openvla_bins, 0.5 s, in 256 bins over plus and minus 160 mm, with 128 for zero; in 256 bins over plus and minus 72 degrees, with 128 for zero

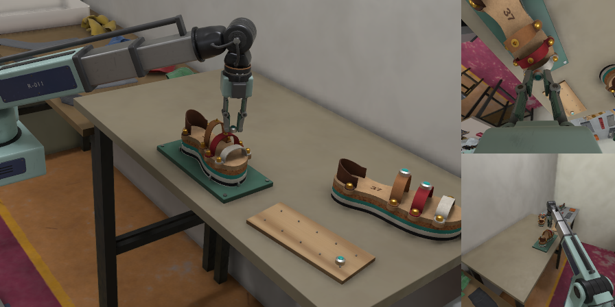R 7 -71 1456, -7 88 48, 99 -1 15, 20. Base. Camera 795, 7 -87 -48

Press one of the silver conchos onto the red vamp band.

121 128 136 128 128 129 0 128 128 128
